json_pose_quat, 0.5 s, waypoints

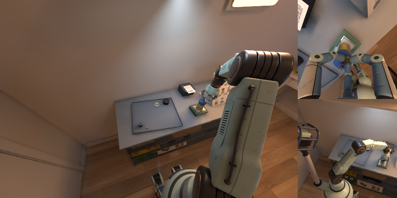R 406 -392 932, 0 -1 -100, -99 -13 0, 13, tips 0 -15 133, 9 9 131, -12 9 133. Base. Camera 48 186 1515, 64 -20 -74, -30 -95 0
{"arm": {"position": [0.406, -0.392, 0.932], "rotation": [0.003, 0.752, -0.659, 0.003], "gripper": 0.013, "thumb": [0.000, -0.015, 0.133], "index": [0.009, 0.009, 0.131], "middle": [-0.012, 0.009, 0.133]}, "base": [0.000, 0.000, 0.000]}

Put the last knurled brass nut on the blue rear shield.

{"arm": {"position": [0.406, -0.391, 0.931], "rotation": [0.003, 0.764, -0.645, 0.003], "gripper": 0.022, "thumb": [0.000, -0.019, 0.133], "index": [0.015, 0.011, 0.132], "middle": [-0.017, 0.010, 0.133]}}
